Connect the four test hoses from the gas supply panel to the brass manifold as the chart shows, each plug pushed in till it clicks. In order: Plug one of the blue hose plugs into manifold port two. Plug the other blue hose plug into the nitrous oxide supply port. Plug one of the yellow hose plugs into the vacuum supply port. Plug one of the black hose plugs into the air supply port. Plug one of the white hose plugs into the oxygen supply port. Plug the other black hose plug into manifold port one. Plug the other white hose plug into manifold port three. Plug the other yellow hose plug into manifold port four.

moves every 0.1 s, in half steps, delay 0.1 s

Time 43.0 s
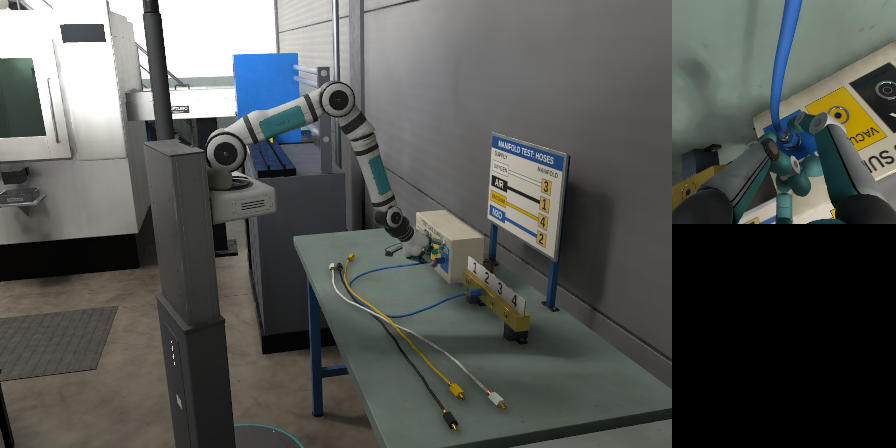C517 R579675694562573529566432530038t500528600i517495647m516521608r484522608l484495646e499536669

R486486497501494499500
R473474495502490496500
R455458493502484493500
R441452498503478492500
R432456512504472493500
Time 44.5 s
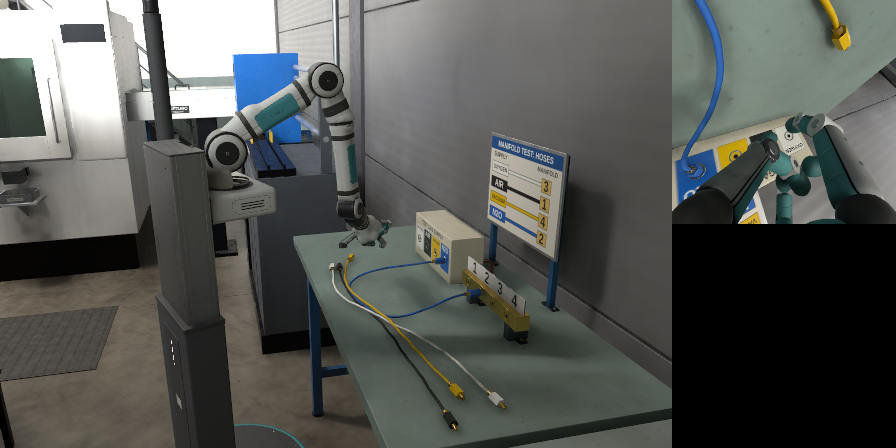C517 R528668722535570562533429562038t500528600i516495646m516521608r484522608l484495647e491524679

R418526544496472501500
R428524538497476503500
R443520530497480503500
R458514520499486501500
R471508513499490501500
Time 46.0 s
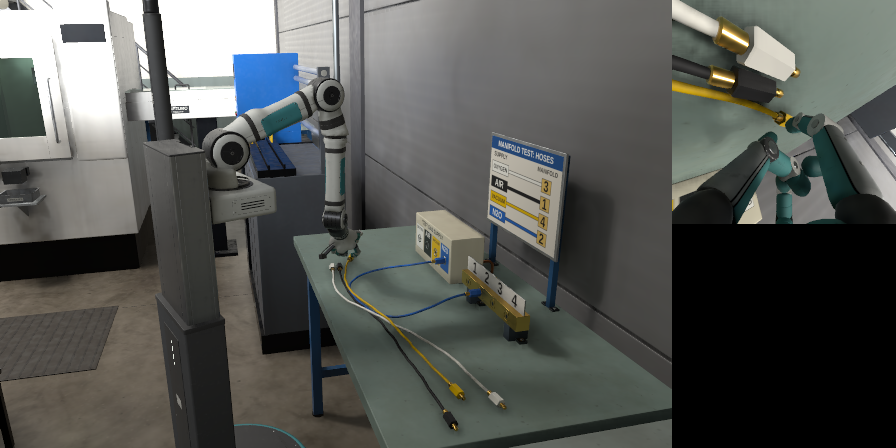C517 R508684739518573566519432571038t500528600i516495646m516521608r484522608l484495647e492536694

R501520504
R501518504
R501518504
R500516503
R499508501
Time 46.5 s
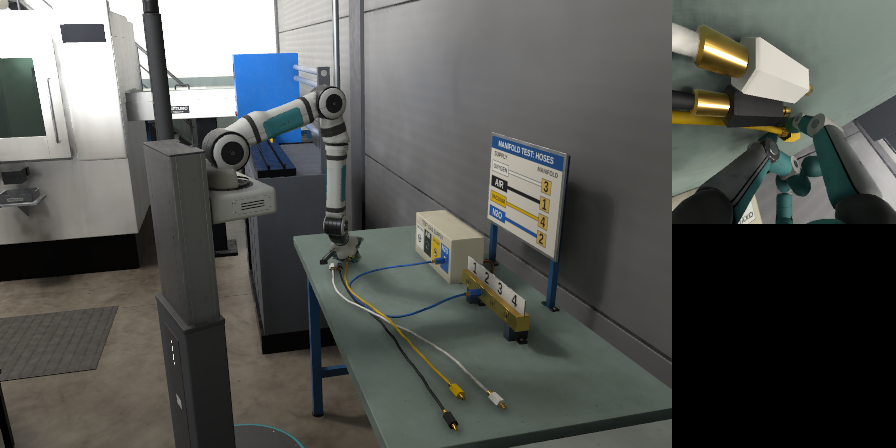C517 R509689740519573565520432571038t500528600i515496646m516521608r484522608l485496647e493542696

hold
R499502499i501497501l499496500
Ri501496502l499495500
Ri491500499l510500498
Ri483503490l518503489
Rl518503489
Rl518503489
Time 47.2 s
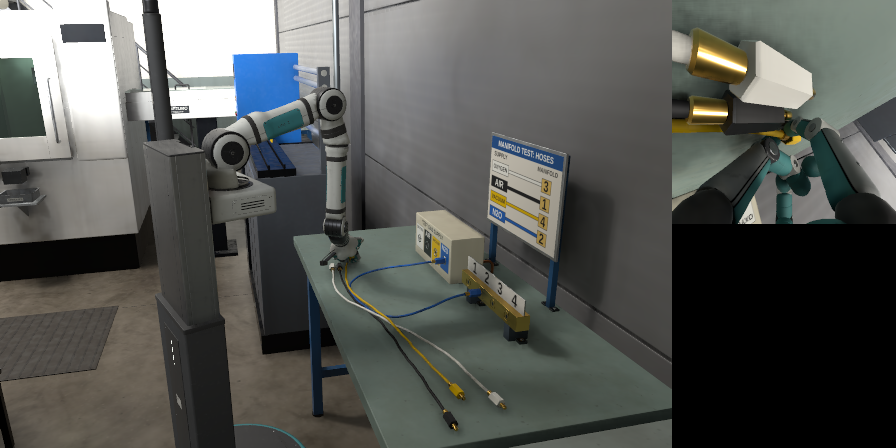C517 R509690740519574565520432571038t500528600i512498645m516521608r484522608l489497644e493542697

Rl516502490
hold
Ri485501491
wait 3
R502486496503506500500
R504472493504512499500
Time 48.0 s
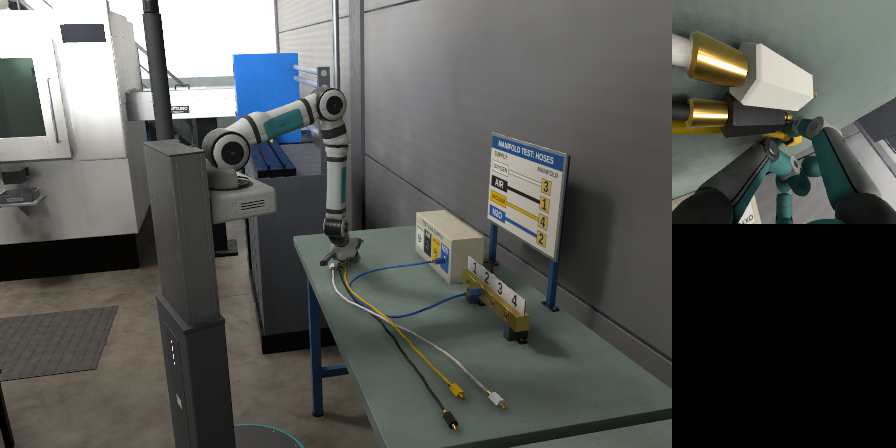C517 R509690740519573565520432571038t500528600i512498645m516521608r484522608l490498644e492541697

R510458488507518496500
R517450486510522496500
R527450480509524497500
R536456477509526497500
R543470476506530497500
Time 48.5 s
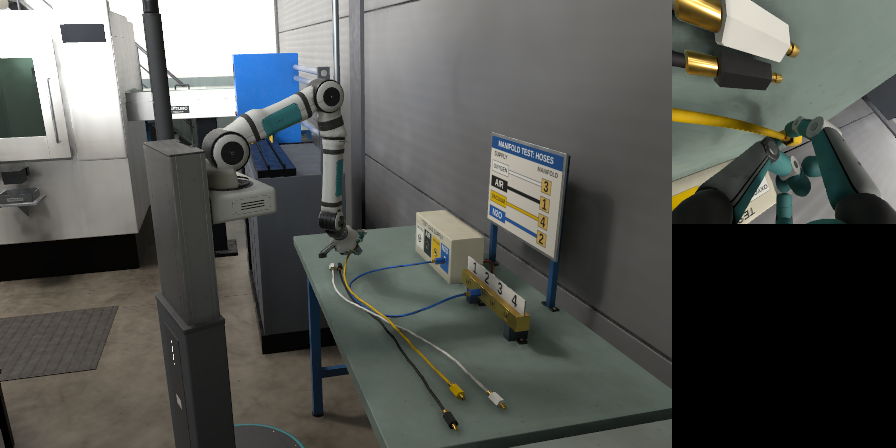C517 R514678737533569565531427561038t500528600i512498645m516521608r484522608l490498644e490533694

R550482474501534499500
R560492471499538501500
R572498465499538501500
R577498462500538500500
R577498462499538499500
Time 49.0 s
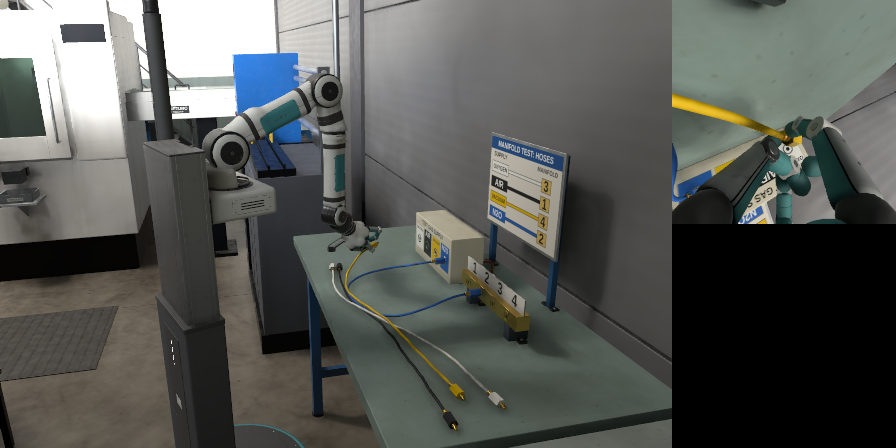C517 R531676729552568552549427547038t500528600i512498645m516521608r484522608l490498644e490532692

R575498465499538499500
R567500469500538500500
R560502473499536501500
R557504479497532503500
R561506480497528506500
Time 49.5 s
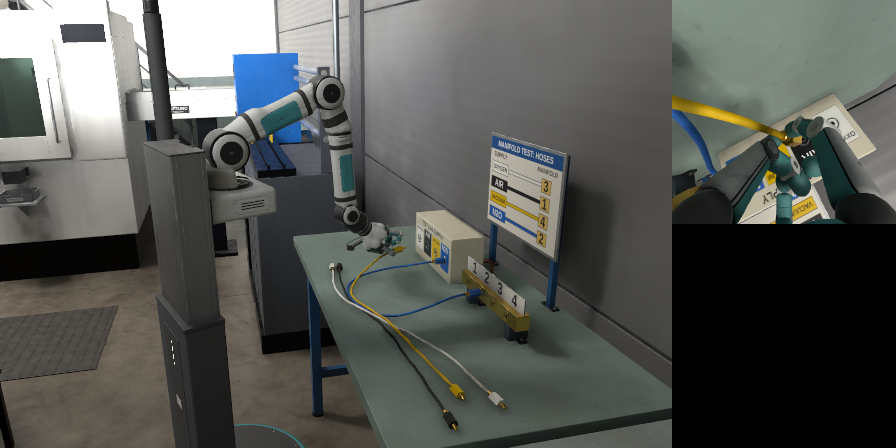C517 R550676721566569532562427529038t500528600i512498645m516521608r484522608l490498644e491533692

R564508481497524508500
R559510480497522508500
R549508484497520508500
R533506491497514506500
R518502496500508503500
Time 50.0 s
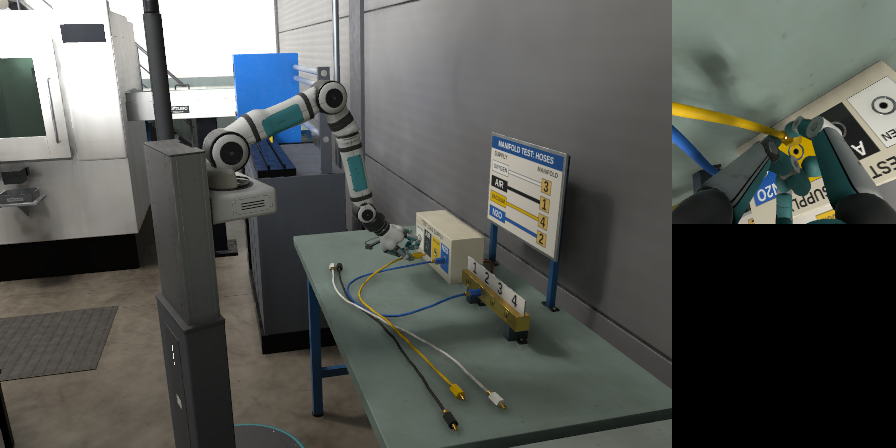C517 R565679716565574516572433517038t500528600i512498645m516521608r484522608l490498644e493537691

R506500497500504500500
hold
R499498499
hold
R500496497
R505488490
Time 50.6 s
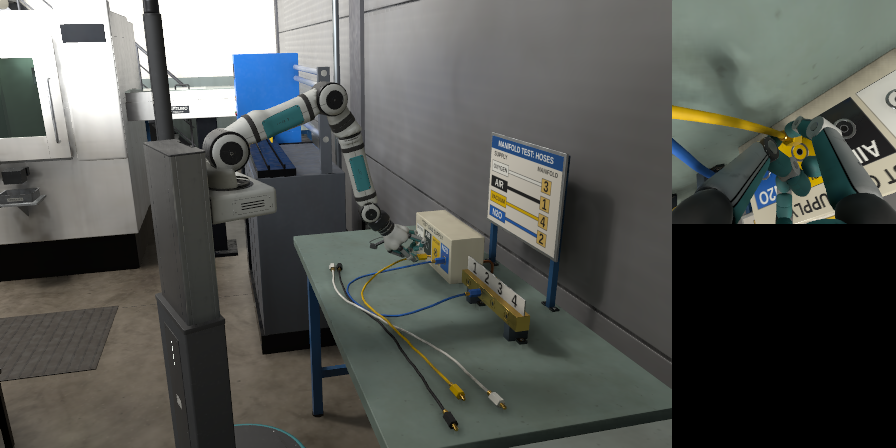C517 R567680716565574514573433515038t500528600i512498645m516521608r484522608l490498644e493537691

R509480483
R512480486
R514486492
R517492498
R514496500499500501500
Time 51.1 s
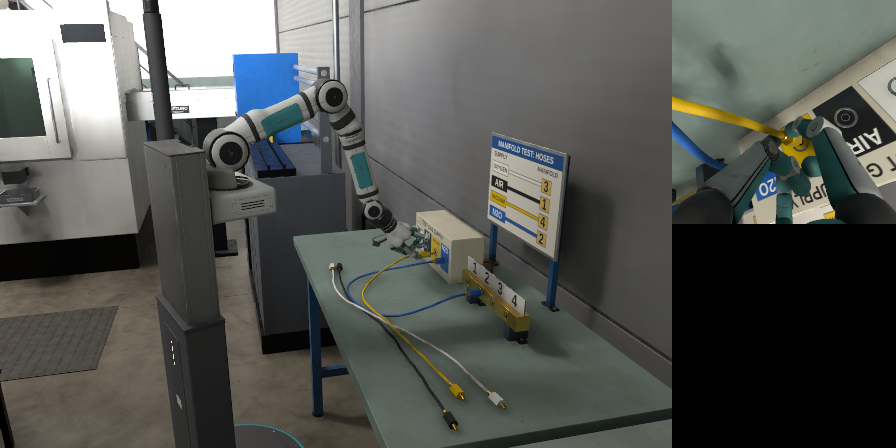C517 R570676714565574514573433515038t500528600i512498645m516521608r484522608l490498644e494535689

R513494499498496504500
R516490496498490507500
R518490496500492506500
R518492499
hold
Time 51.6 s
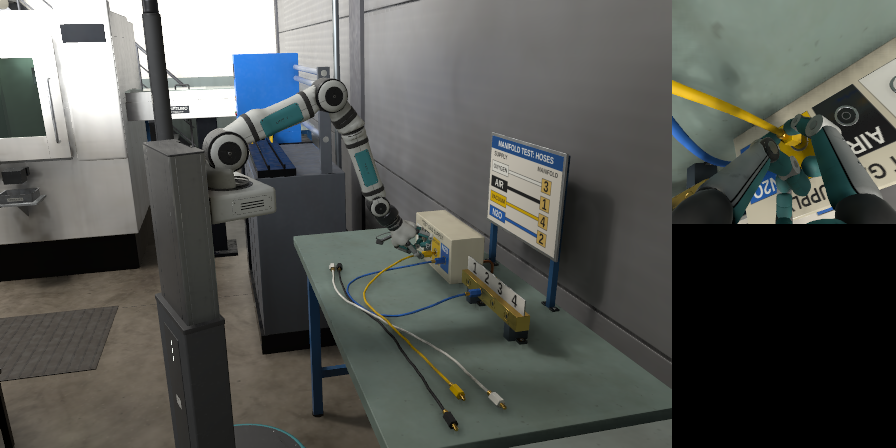C517 R572675713561578516575437520038t500528600i513494645m516521608r484522608l491494644e494535687

hold
R514496500i484507490l514507490
hold
R511496500
R504496499
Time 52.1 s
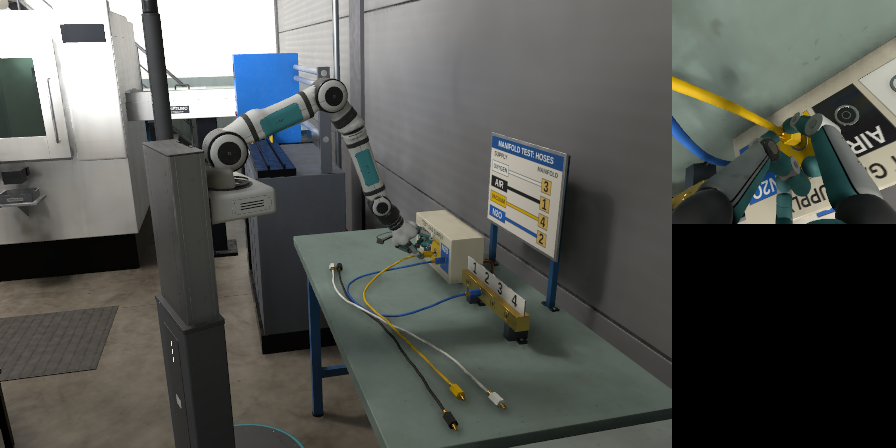C517 R572675713561578516575437520038t500528600i513493645m516521608r484522608l491493644e494535686

R494496497
R486500497
R479504498
R477512502500504497500
R481518509500508494500
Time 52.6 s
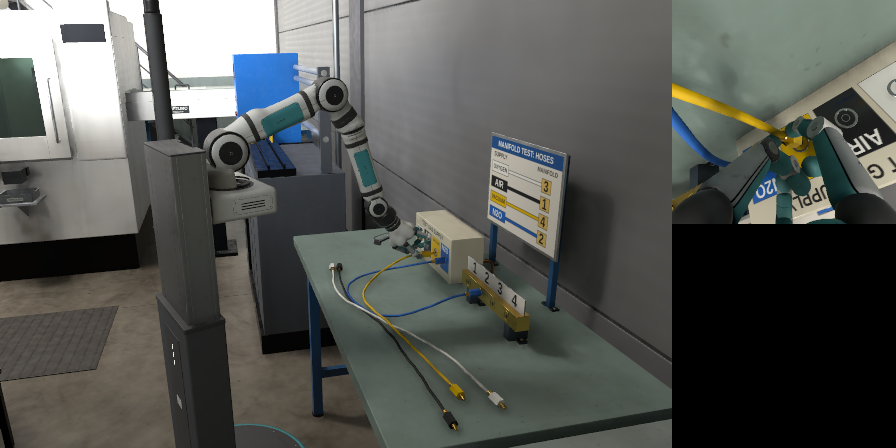C517 R569676713562577516574436519038t500528600i512499645m516521608r484522608l490498643e494534688

R486520511500508494500
R491514508500506494500
R494506503
hold
hold
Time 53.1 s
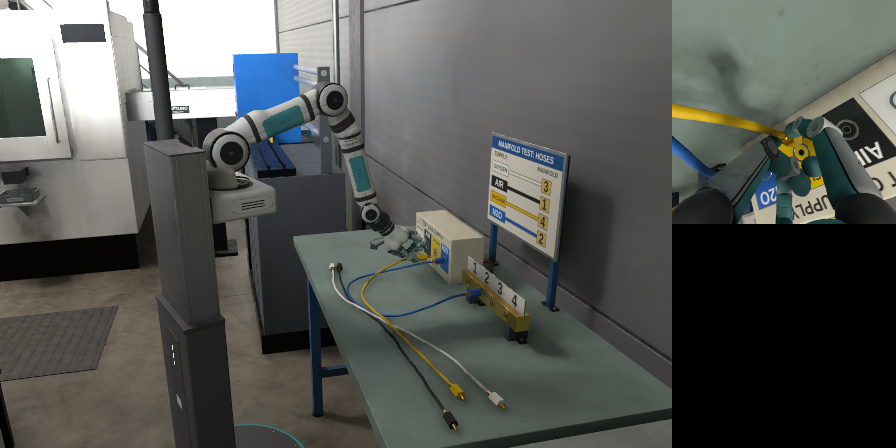C517 R567680715565575513573433516038t500528600i512499645m516521608r484522608l490498643e494538691

hold
R503488494
R506480492
R509478492
R510482493
R513488496
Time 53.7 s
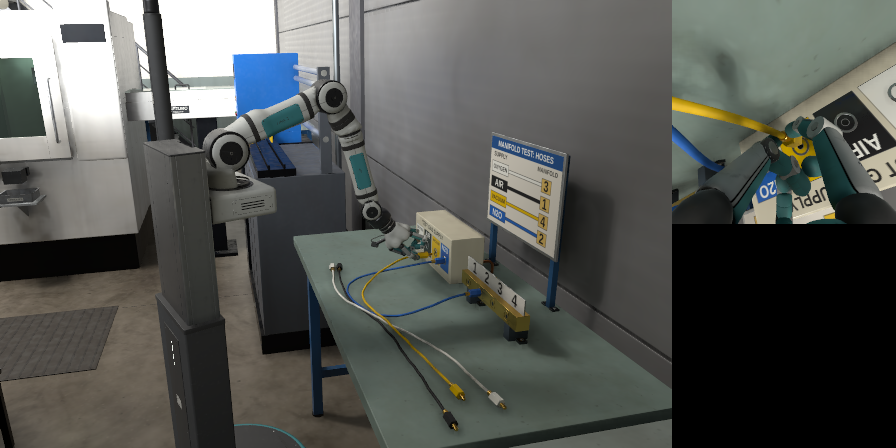C517 R568677714565575513573433516038t500528600i512499645m516521608r484522608l490498643e493535690

R511494497
R510496499
R511496500
R511496497501494501500
R511494495500488503500
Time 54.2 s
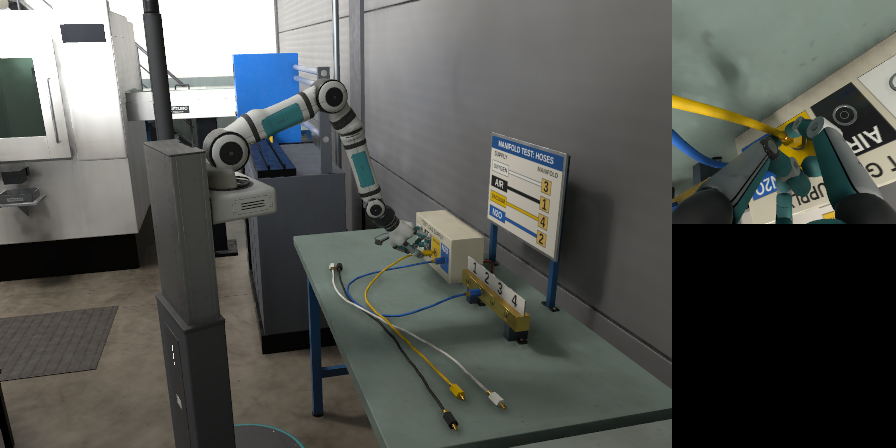C517 R572676714565575514573434516038t500528600i512499645m516521608r484522608l490497643e494535689

R514492495
R516494499
hold
hold
hold
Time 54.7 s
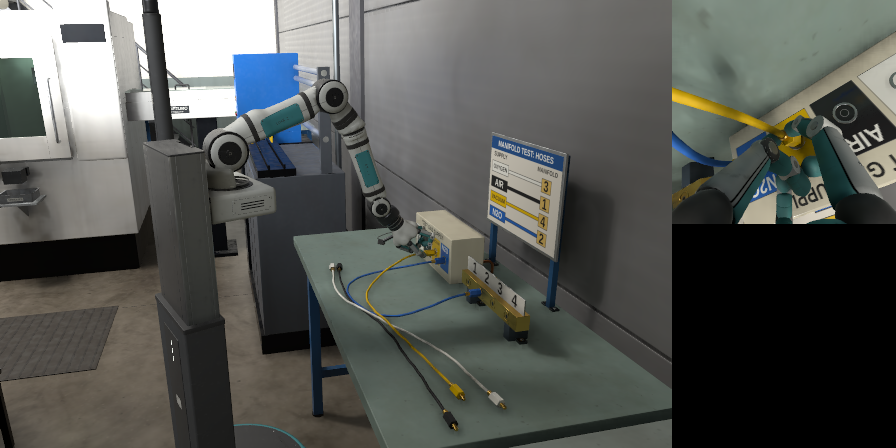C517 R574675714563576516573435520038t500528600i513497645m516521608r484522608l491496644e494535687

hold
R510494502
R517492503
R521490502
R525488504
R528488504
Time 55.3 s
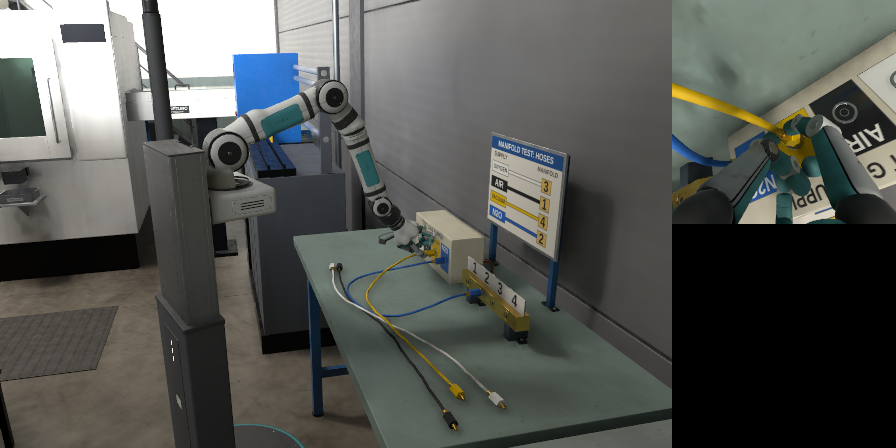C517 R575675714563576516574435520038t500528600i513494645m516521608r484522608l491493644e494536687

R530488505
R531490504502500496500
R528492504
hold
R524492505
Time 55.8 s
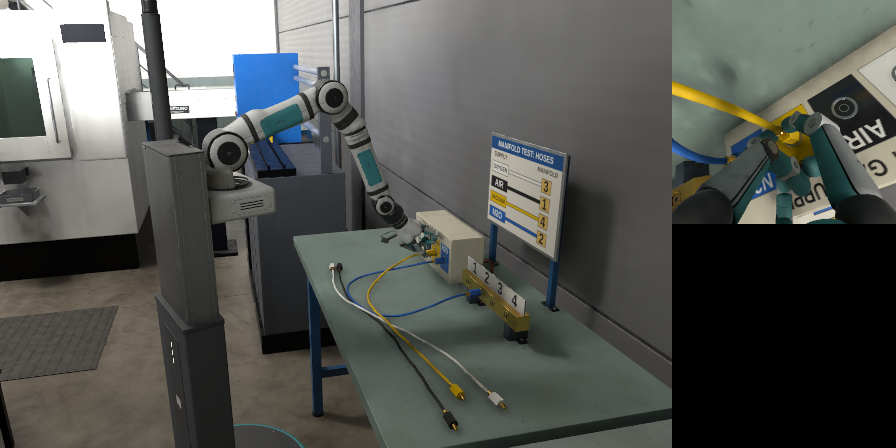C517 R577674714562577516574436520038t500528600i512490645m516521608r484522608l491489644e495536686

R513496502
R500500500
R492504497
R486504497i484507490l515507490
R490502498i484503491l515503490
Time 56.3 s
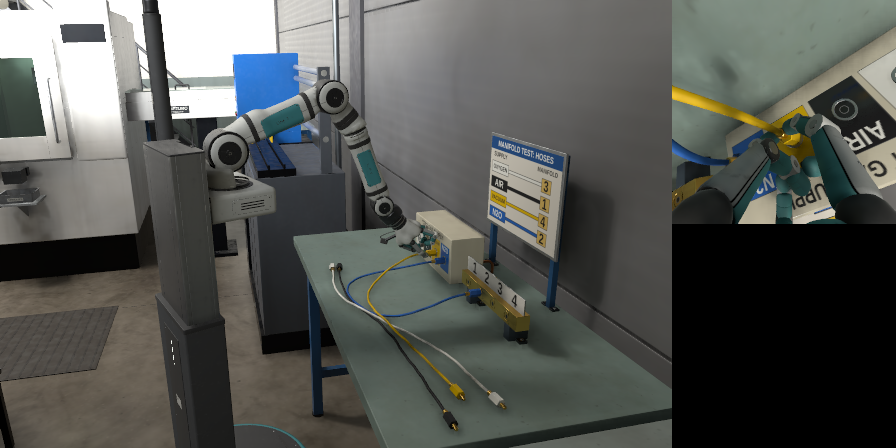C517 R575675714563576517573435520038t500528600i512496645m516521608r484522608l490495644e495536687

hold
R494498497
hold
Ri502498498l498498498
Ri509497500l491497500
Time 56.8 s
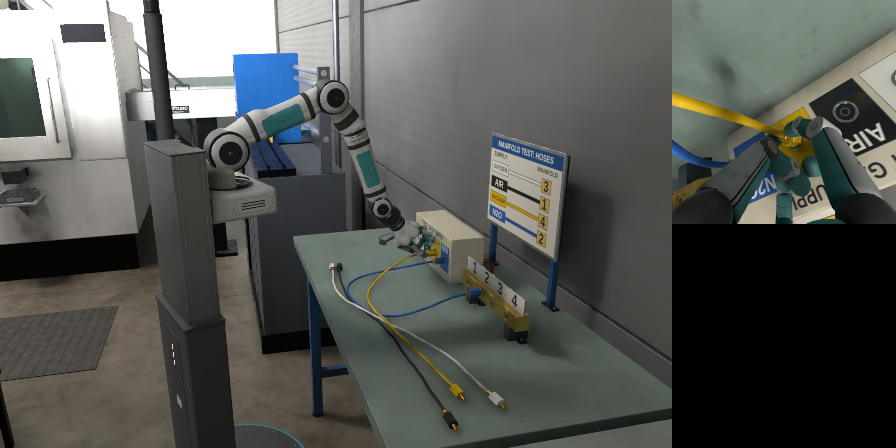C517 R575675714564575517573434520038t500528600i512498645m516521608r484522608l489496644e495536687

hold
Ri509497500l491498500
Ri501499501l497499502
Ri497500502l501501502
Ri494501501l505502501
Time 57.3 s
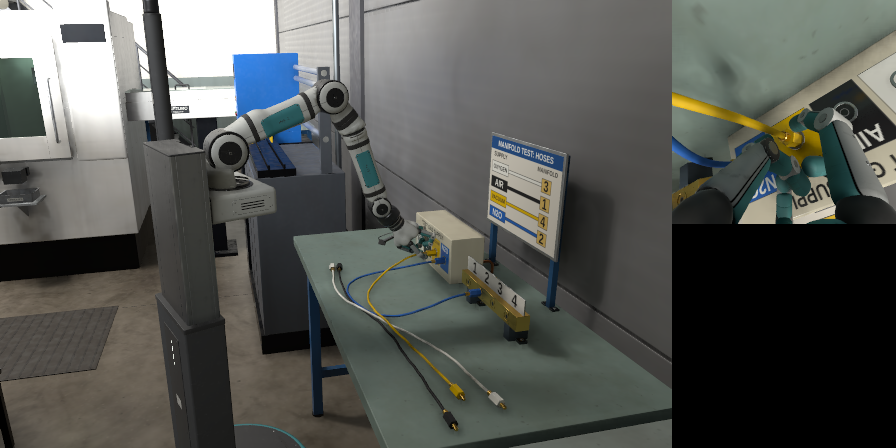C517 R574675714564575517573434520038t500528600i520494645m516521608r484522608l480494645e494536687

Ri496501501l504501502
Ri497500501
hold
hold
R492490497501494499500
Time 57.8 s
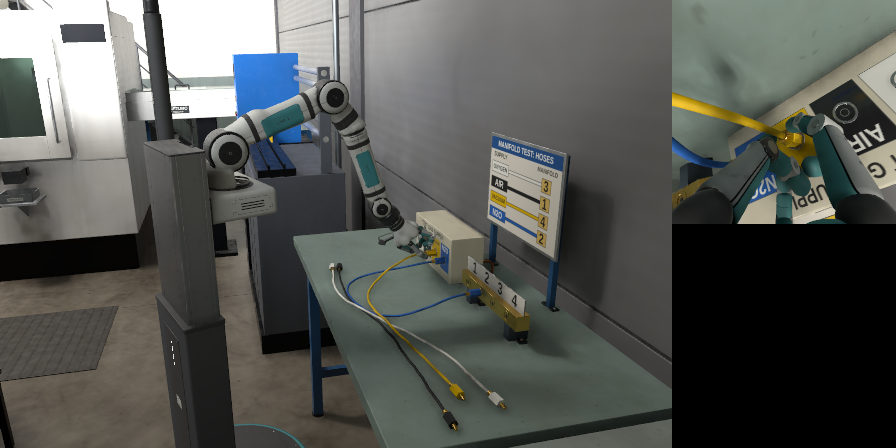C517 R574675714564575517573434520038t500528600i516495647m516521608r484522608l484495647e494536687

R480480494502486496500
R471468489503480494500
R458462488504476493500
R447460487505472490500
R438466487505470490500
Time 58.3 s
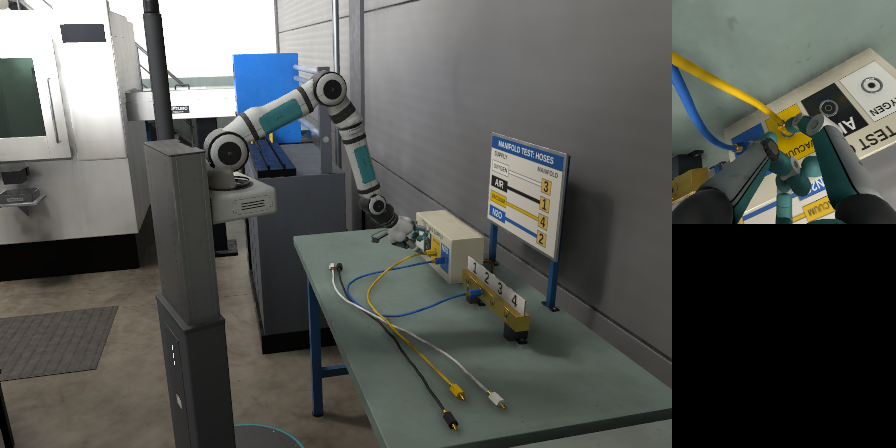C517 R565667712564571530564430531038t500528600i516495647m516521608r484522608l484495647e492527681

R442480491503468494500
R448492492500464500500
R444504493499462501500
R435510493499462501500
R427512492499462501500
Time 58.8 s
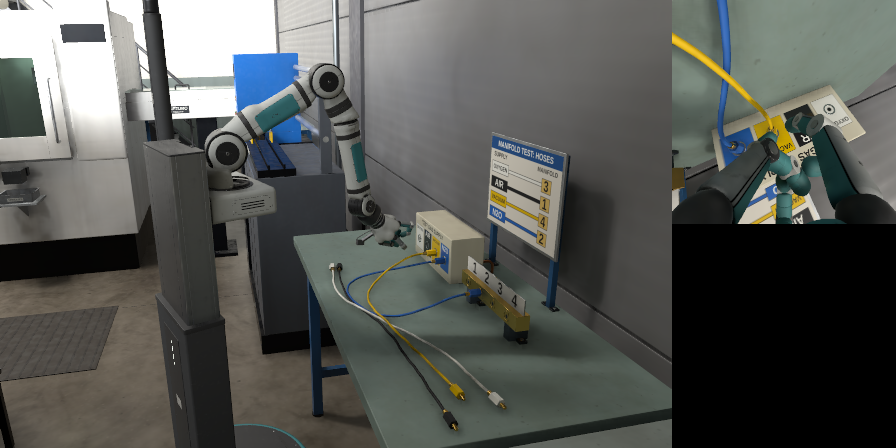C517 R549666711552570549550429549038t500528600i516495647m516521608r484522608l484495647e492523674

R425512494497462503500
R427512492497462503500
R427514492499462501500
R427514492499462501500
R425514494499462501500
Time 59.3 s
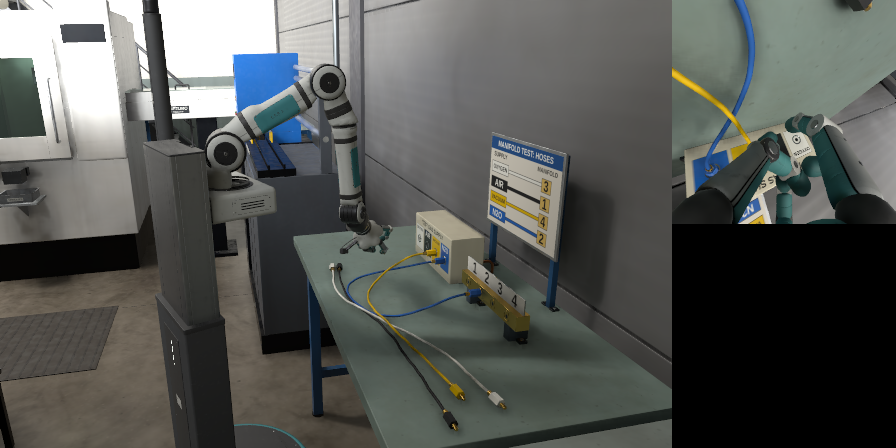C517 R529670710531572562530431565038t500528600i516495647m516521608r484522608l484495647e494524668

R425514494499462501500
R424514495497462503500
R425512494497464503500
R431512494499464501500
R438510495499468501500
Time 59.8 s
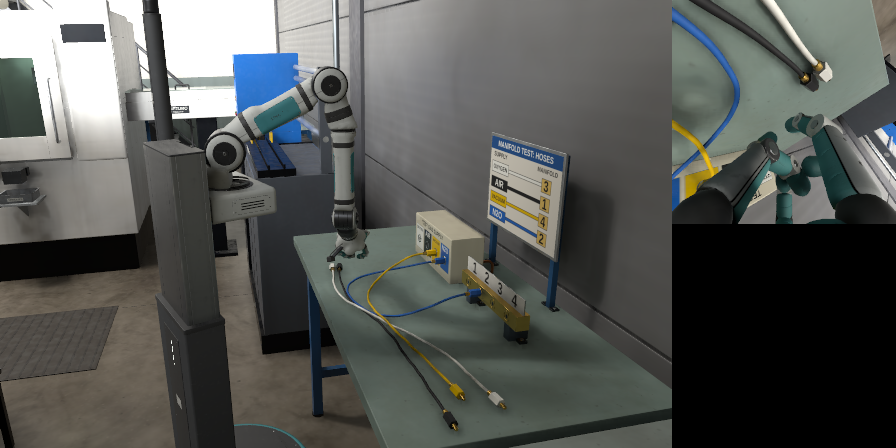C517 R509673709508574567508432573038t500528600i516495647m516521608r484522608l484495647e495526665

R449508496499474501500
R462506498499482501500
R476504498499488501500
R487500498
hold
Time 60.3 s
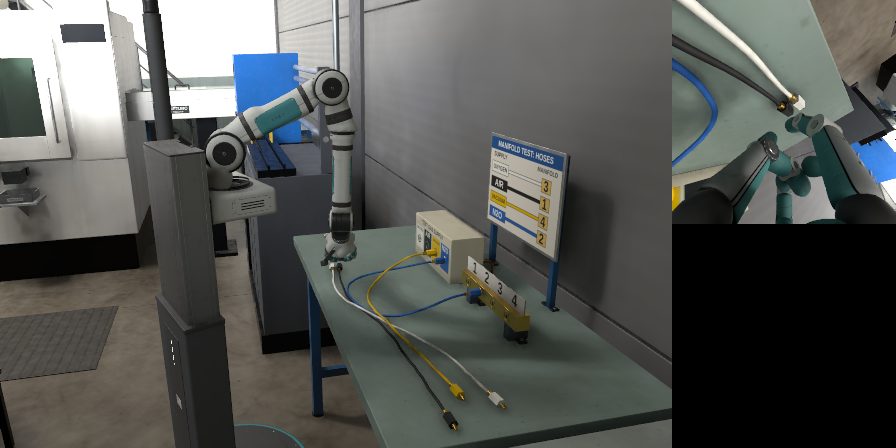C517 R500675708497574567497433574038t500528600i516495647m516521608r484522608l484495647e496527665

hold
hold
R498512510500502500500
R498526521500504500500
R498536530500506500500
R499538531501508499500
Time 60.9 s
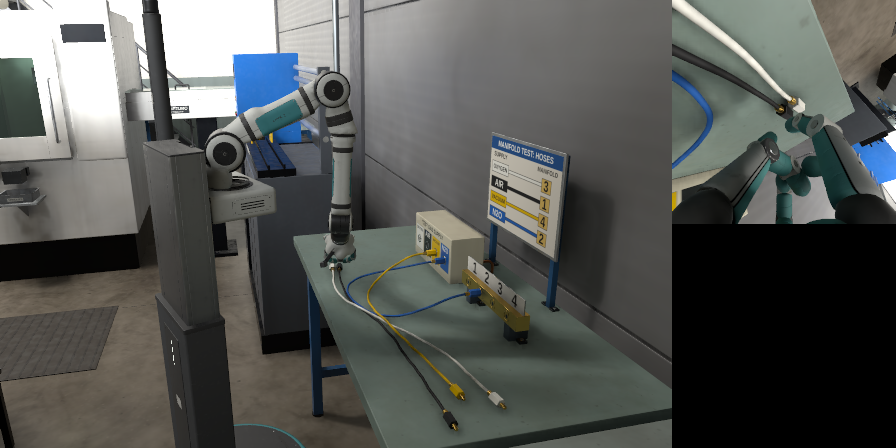C517 R500679711498574567499433574038t500528600i516495647m516521608r484522608l484495647e498532670

R498532524501506499500
R497524514500504500500
R498520507
R498522507
R498520507
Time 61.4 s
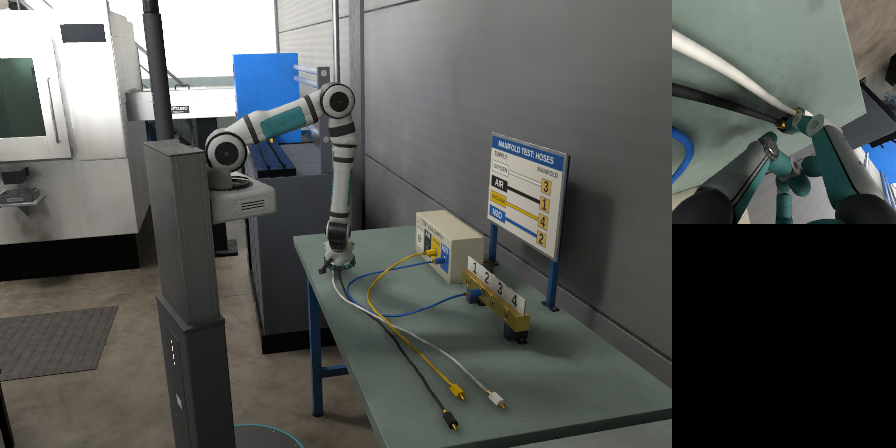C517 R500687717501574567501433574038t500528600i515495647m516521608r484522608l484495647e500539675

R498518504
Ri502499500
R500504500i503497500
Ri504494501l499496502
Ri504491502l498494503
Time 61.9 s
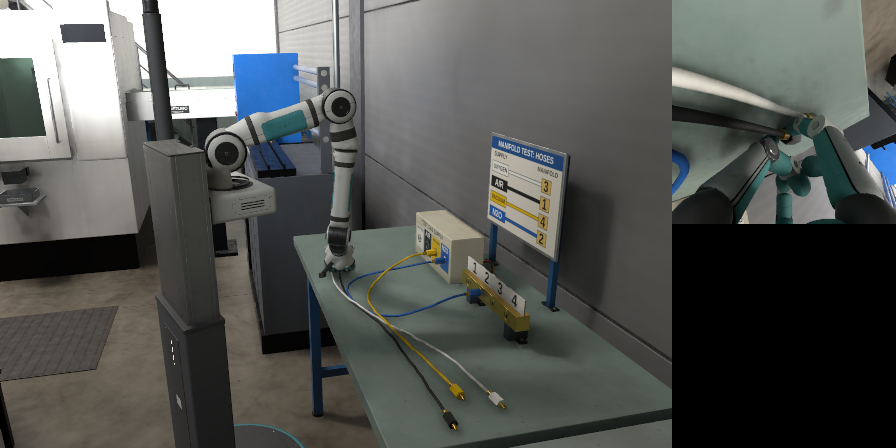C517 R500690717501574567502433574038t500528600i515497645m516521608r484522608l486497646e500541675

Ri490498499l510499499
Ri483502491l518503489
hold
Ri487501491l514501490
Ri487499492l514500491
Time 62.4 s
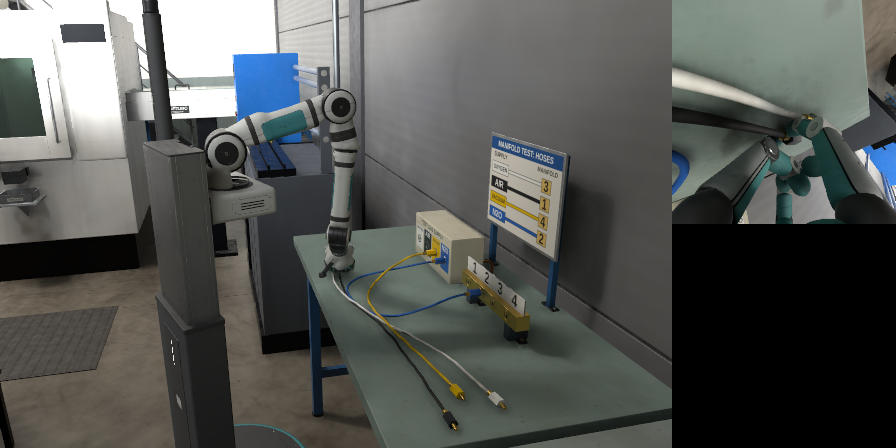C517 R500690717501574567502433574038t500528600i512499645m516521608r484522608l490498644e500542675

Rl514499491
hold
hold
hold
hold
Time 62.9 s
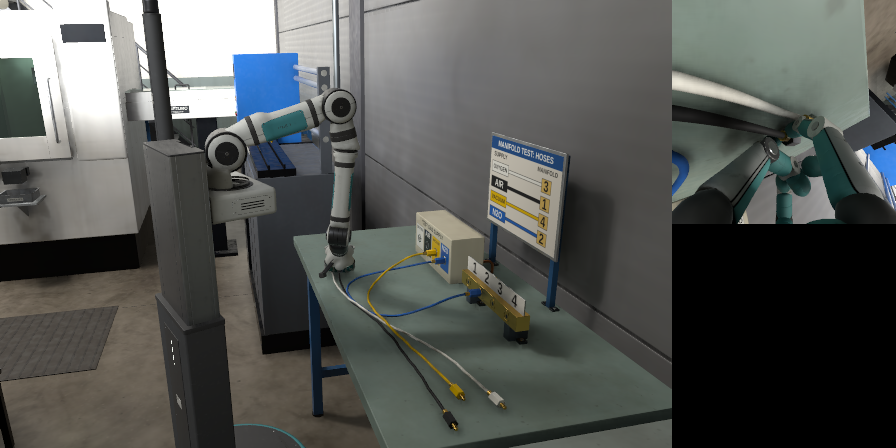C517 R500690718501574567502433574038t500528600i512499644m516521608r484522608l490497644e500542675

R500490497501506499500
R504478493504512499500
R509464492507518499500
R514456492509522497500
R521454494509526497500
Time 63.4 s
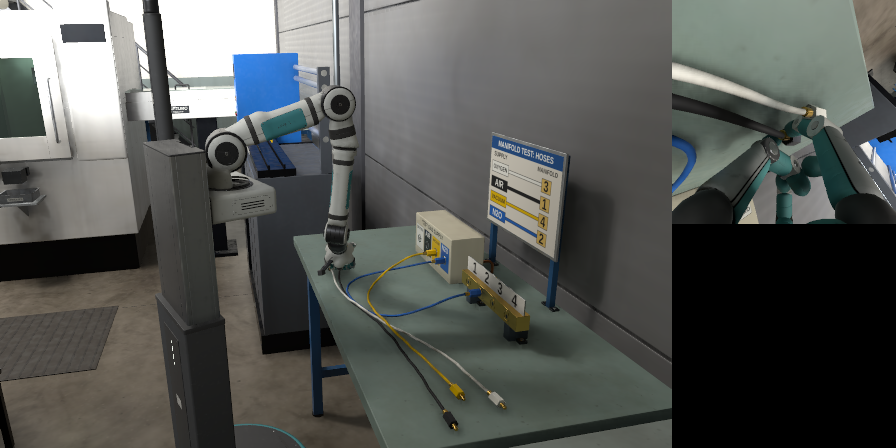C517 R502685717508572569509431572038t500528600i513497644m516521608r484522608l490496644e499537673

R528458498507526499500
R534468504506528500500
R537478509504530499500
R542486515501534499500
R549492520500538500500
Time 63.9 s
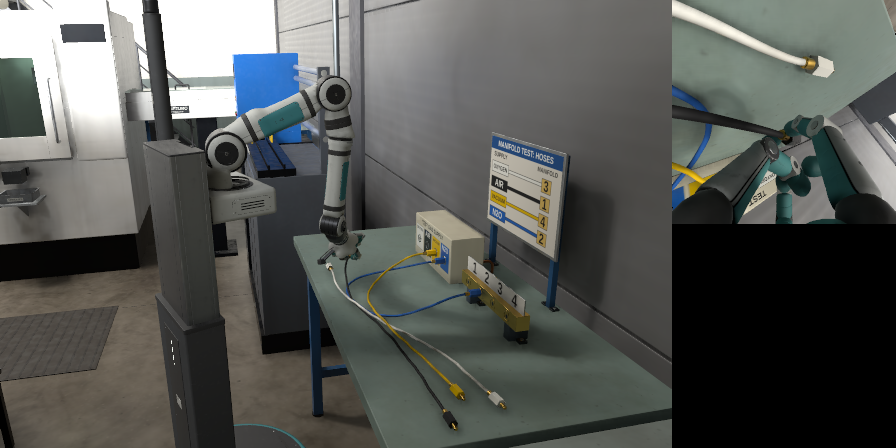C517 R511676718527569568526427564038t500528600i512497644m516521608r484522608l490496644e496531676

R559494524500538500500
R564496527500538500500
R567498527500538500500
R566498529499538499500
R567498527499538499500
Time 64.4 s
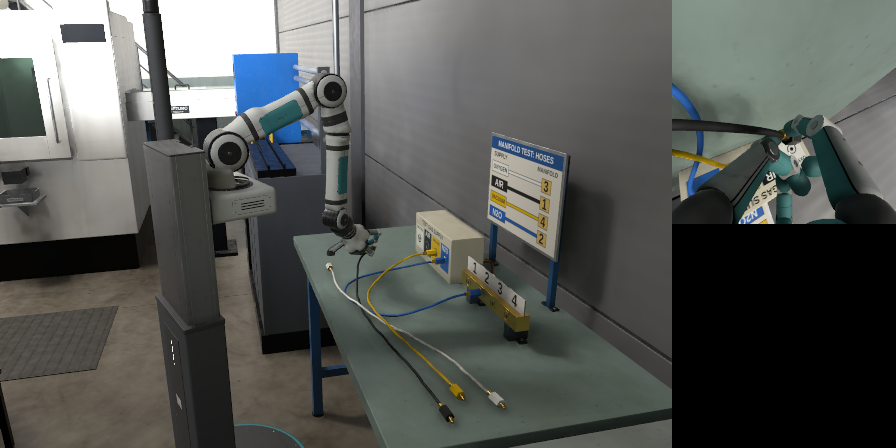C517 R529676724548569555546428551038t500528600i512496644m516521608r484522608l490496644e492531688

R566498529500538500500
R559498524500538500500
R550500521500538500500
R548502518499534501500
R550504518497530503500
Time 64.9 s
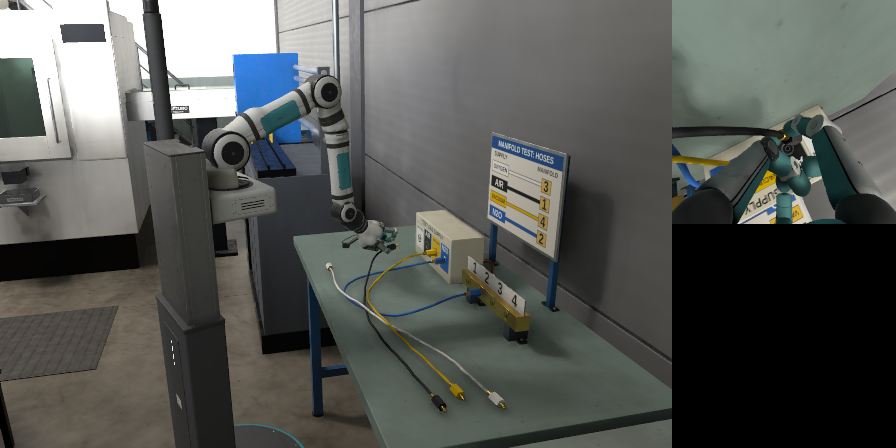C517 R545676730563569535561428533038t500528600i512496644m516521608r484522608l490496644e488533698

R556506518497528506500
R558508517497526508500
R552508514497522508500
R541506511496520507500
R527506505497514506500
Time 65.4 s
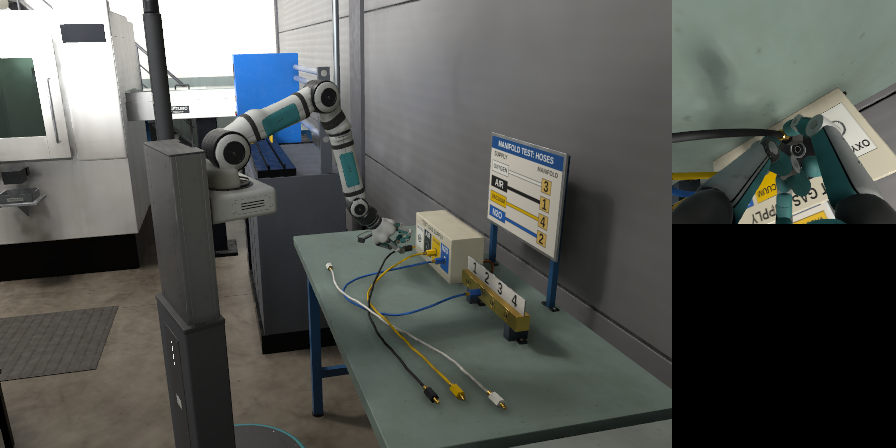C517 R560679735565574518571433519038t500528600i512495644m516521608r484522608l490497644e487538702

R517502503500510503500
R507500499
hold
hold
hold
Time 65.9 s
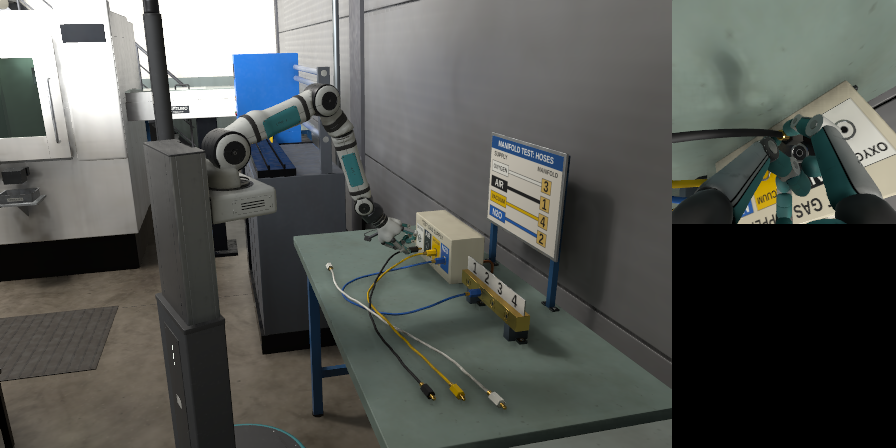C517 R563680736564575514574434515038t500528600i512495644m516521608r484522608l490497644e488539703

hold
R505490490
R508482482
R509478480
R510478482
R513486488
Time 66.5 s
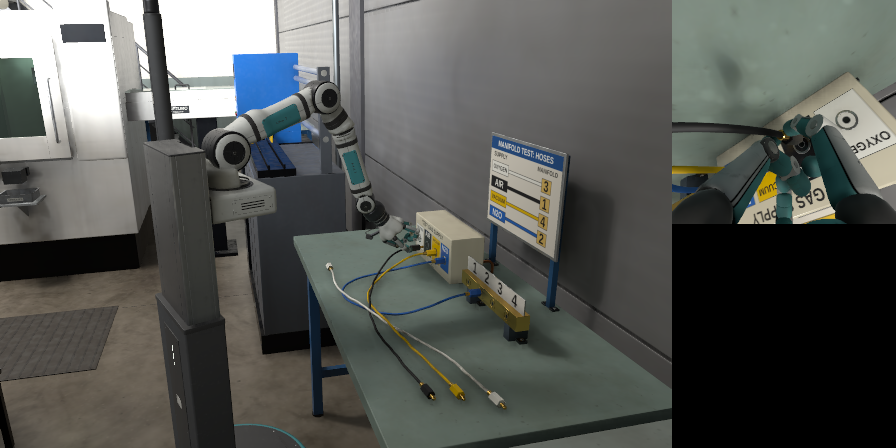C517 R565676732564575514574434515038t500528600i512495644m516521608r484522608l490497644e488536700

R513492493
R513496499
R513496502500502500500
R511496503500506500500
R510496505500508500500
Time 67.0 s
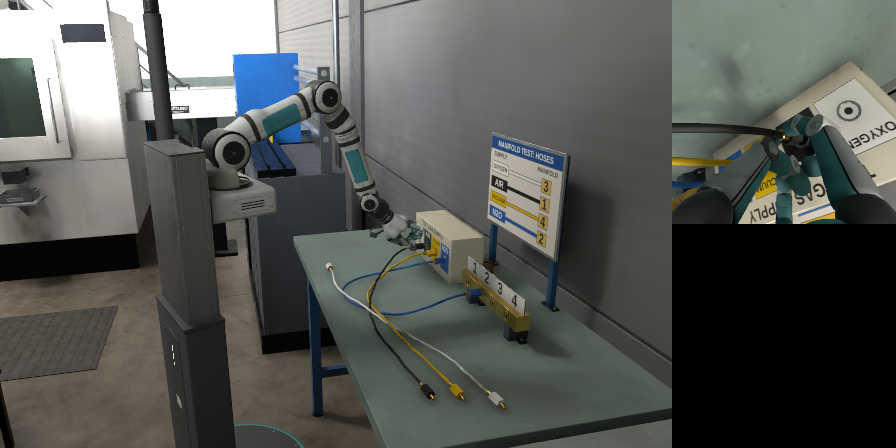C517 R568675732565575513574434514038t500528600i512495644m516521608r484522608l490497644e489537700

R510496505500506500500
R511494503
hold
hold
hold
R513496502
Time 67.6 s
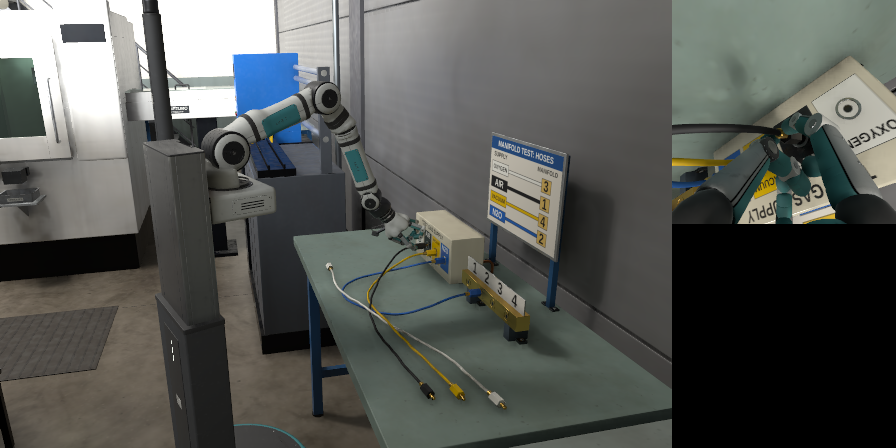C517 R569675733564576511575435512038t500528600i512493645m516521608r484522608l490494645e488537700

R520494503
R524490502
R523488501
R525488504
R527490505i488509492l514507491
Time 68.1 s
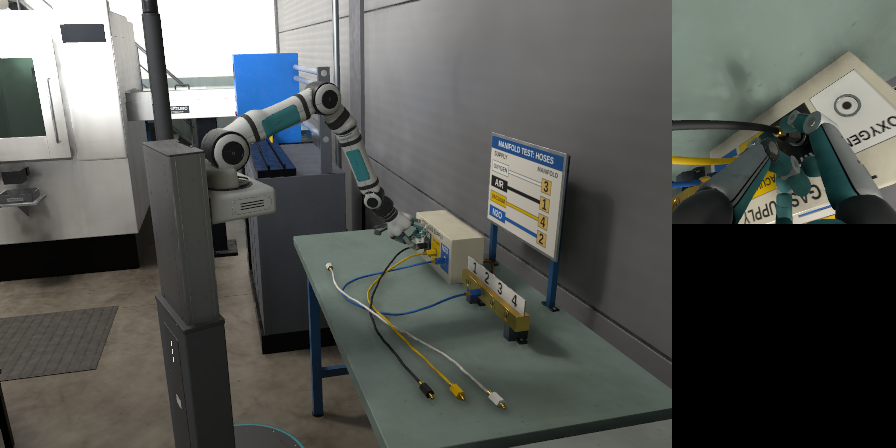C517 R572674734564576511575435513038t500528600i512488645m516521608r484522608l490490645e489538700

R528490504i488509492l514507491
R530490502
R524492502
R521492502l514509491
R508496500
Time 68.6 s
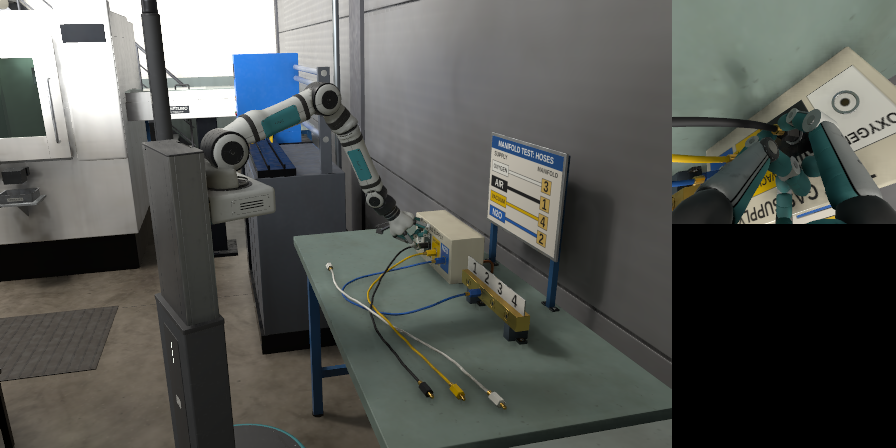C517 R573673734564577511575436513038t500528600i512486644m516521608r484522608l490487644e489538700

R497502497
R487504495
R483504494
R487502495
Ri487502493l514500492
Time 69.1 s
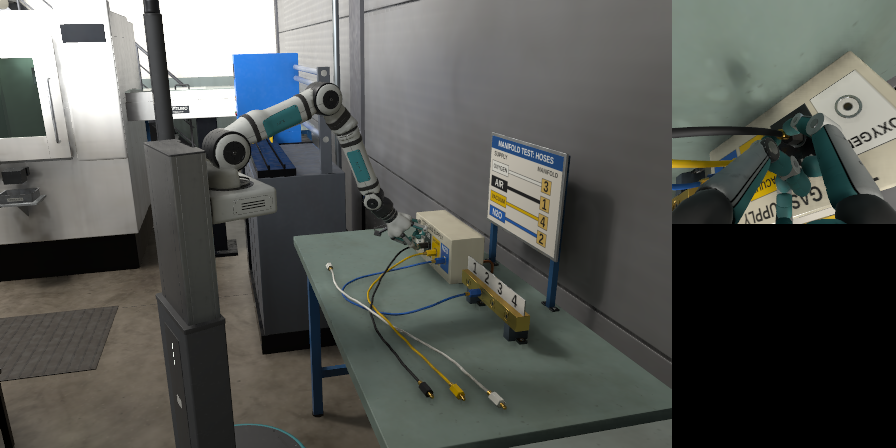C517 R571675734565575511574434512038t500528600i513495644m516521608r484522608l490497644e489538700

Ri487500493
Rl514498492
Ri505498500l496498499
Ri509497500l491497500
hold
Rl491498500
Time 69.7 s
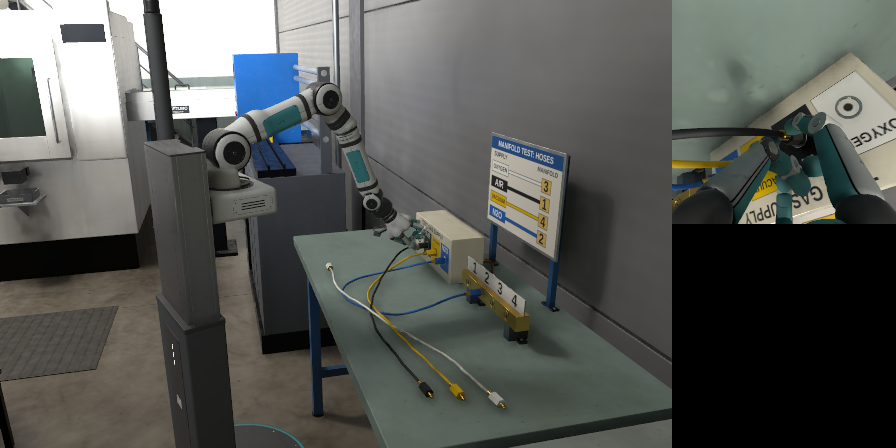C517 R571675733565575511574434512038t500528600i518494644m516521608r484522608l486495643e489538700

Ri499501501l497500502
Ri495502502l501501502
Ri494502501l505502501
Ri496501501l504501501
hold
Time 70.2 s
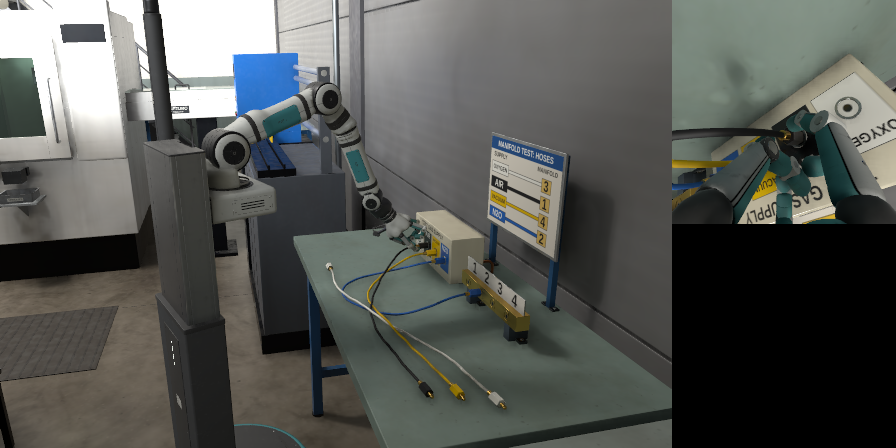C517 R570675734565575511574434512038t500528600i517494646m516521608r484522608l483495645e489538700

Rl501500501
hold
hold
R492490494501494499500
R483482491500488497500
R473470489502480496500
